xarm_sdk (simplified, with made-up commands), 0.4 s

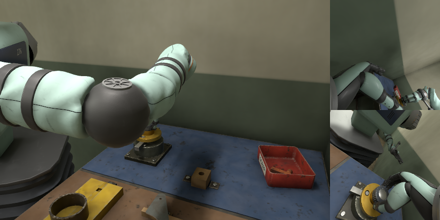R 421 -29 97, 0 0 -100, -61 80 0, 38, tips 13 13 105, 20 64 106, 6 64 105. L 220 211 104, 55 -78 31, -83 -49 25, 81, tips 13 10 103, 18 -89 104, 3 -90 105. Camera 362 -676 394, 16 92 -37, 98 -18 -3
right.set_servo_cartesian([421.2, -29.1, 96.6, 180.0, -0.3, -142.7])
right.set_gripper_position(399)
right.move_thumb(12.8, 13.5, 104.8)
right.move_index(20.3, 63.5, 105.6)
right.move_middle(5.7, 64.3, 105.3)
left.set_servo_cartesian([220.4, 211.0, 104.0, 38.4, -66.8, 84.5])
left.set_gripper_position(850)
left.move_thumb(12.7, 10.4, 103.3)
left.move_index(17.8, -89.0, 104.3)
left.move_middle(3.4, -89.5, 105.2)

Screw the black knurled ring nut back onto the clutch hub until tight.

right.set_servo_cartesian([420.1, -30.9, 96.6, 180.2, 0.1, -193.0])
right.set_gripper_position(212)
right.move_thumb(14.7, 34.8, 100.4)
right.move_index(19.2, 53.0, 104.0)
right.move_middle(5.1, 55.0, 102.8)
left.set_servo_cartesian([219.9, 209.8, 104.4, 38.4, -66.8, 84.6])
left.move_thumb(12.7, 10.2, 103.3)
left.move_middle(3.4, -89.4, 105.3)
